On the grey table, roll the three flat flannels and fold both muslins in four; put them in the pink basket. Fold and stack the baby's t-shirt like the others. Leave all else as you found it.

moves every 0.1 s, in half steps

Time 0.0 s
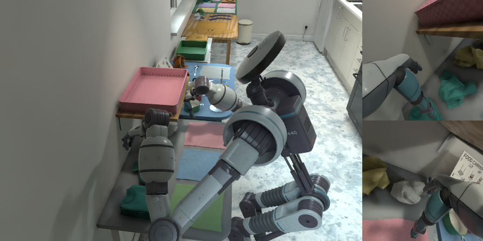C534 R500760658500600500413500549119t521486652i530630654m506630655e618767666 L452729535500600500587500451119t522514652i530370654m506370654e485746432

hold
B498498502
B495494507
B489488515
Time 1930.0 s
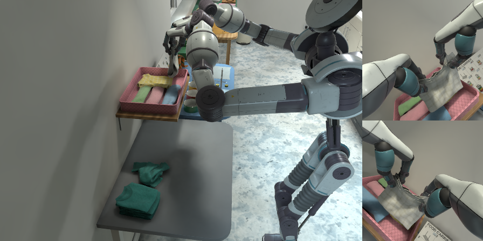C534 R493649667473596489405472488000t523552651i531571655m506571654e626656720 L489647637479596518589527463000t523455654i532435656m505435655e529655513

hold
hold
hold
hold
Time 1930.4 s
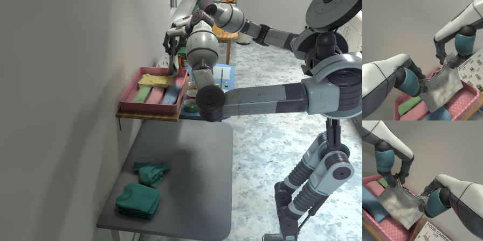C534 R493649667473596489405472488000t523552651i531571655m506571654e626656720 L489647637479596518589527463000t523455654i532435656m505435655e529655513

hold
hold
hold
hold
hold
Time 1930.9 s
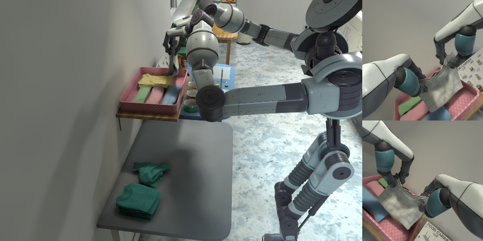C534 R493649667473596489405472488000t523552651i531571655m506571654e626656720 L489647637479596518589527463000t523455654i532435656m505435655e529655513

hold
hold
hold
hold
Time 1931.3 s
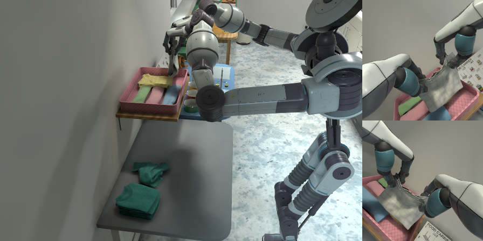C534 R493649667473596489405472488000t523552651i531571655m506571654e626656720 L489647637479596518589527463000t523455654i532435656m505435655e529655513

hold
hold
hold
hold
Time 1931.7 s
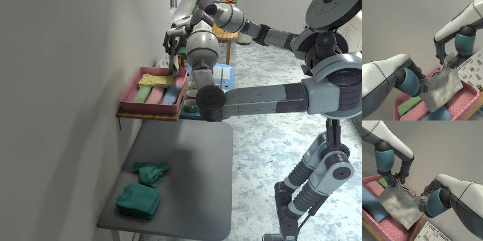C534 R493649667473596489405472488000t523552651i531571655m506571654e626656720 L489647637479596518589527463000t523455654i532435656m505435655e529655513

hold
hold
hold
hold
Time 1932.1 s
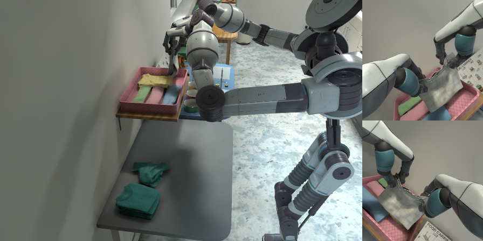C534 R493649667473596489405472488000t523552651i531571655m506571654e626656720 L489647637479596518589527463000t523455654i532435656m505435655e529655513

hold
hold
hold
hold
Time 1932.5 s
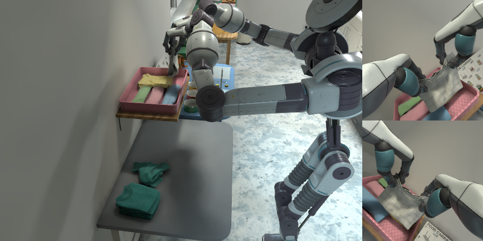C534 R493649667473596489405472488000t523552651i531571655m506571654e626656720 L489647637479596518589527463000t523455654i532435656m505435655e529655513

hold
hold
hold
hold
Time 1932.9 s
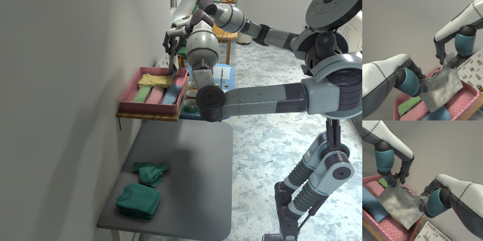C534 R493649667473596489405472488000t523552651i531571655m506571654e626656720 L489647637479596518589527463000t523455654i532435656m505435655e529655513

hold
hold
hold
hold
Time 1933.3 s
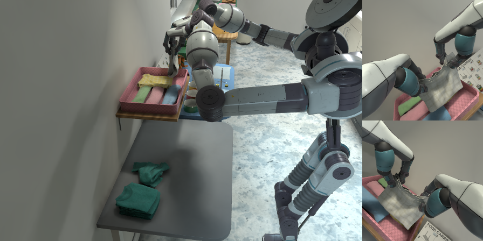C534 R493649667473596489405472488000t523552651i531571655m506571654e626656720 L489647637479596518589527463000t523455654i532435656m505435655e529655513

hold
hold
hold
hold
hold
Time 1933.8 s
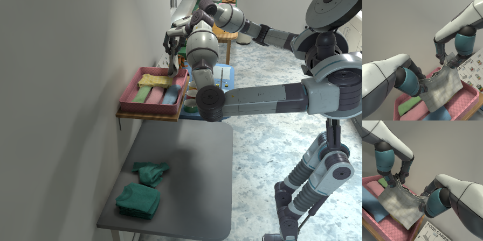C534 R493649667473596489405472488000t523552651i531571655m506571654e626656720 L489647637479596518589527463000t523455654i532435656m505435655e529655513

hold
hold
hold
hold
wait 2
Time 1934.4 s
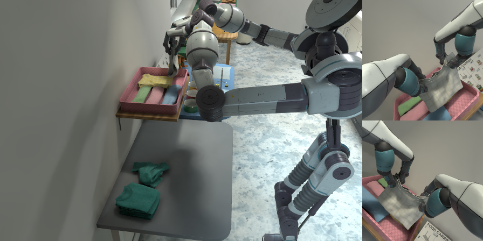C534 R493649667473596489405472488000t523552651i531571655m506571654e626656720 L489647637479596518589527463000t523455654i532435656m505435655e529655513

hold
hold
hold
hold
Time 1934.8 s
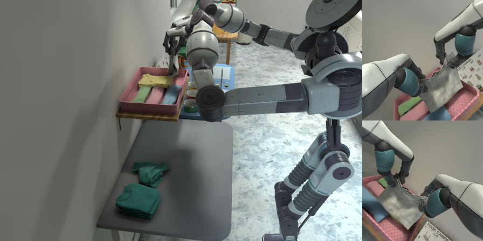C534 R493649667473596489405472488000t523552651i531571655m506571654e626656720 L489647637479596518589527463000t523455654i532435656m505435655e529655513

hold
hold
hold
hold
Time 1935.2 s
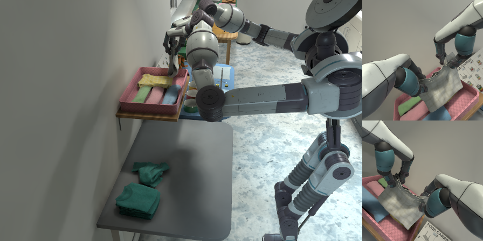C534 R493649667473596489405472488000t523552651i531571655m506571654e626656720 L489647637479596518589527463000t523455654i532435656m505435655e529655513

hold
hold
hold
hold
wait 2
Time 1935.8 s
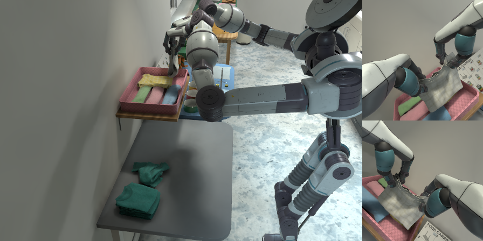C534 R493649667473596489405472488000t523552651i531571655m506571654e626656720 L489647637479596518589527463000t523455654i532435656m505435655e529655513

hold
hold
hold
hold
hold
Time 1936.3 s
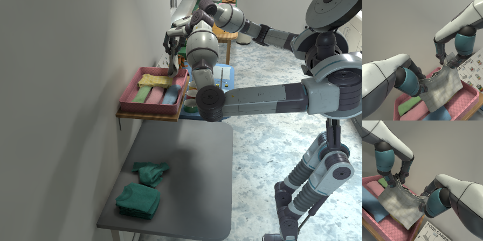C534 R493649667473596489405472488000t523552651i531571655m506571654e626656720 L489647637479596518589527463000t523455654i532435656m505435655e529655513

hold
hold
hold
hold
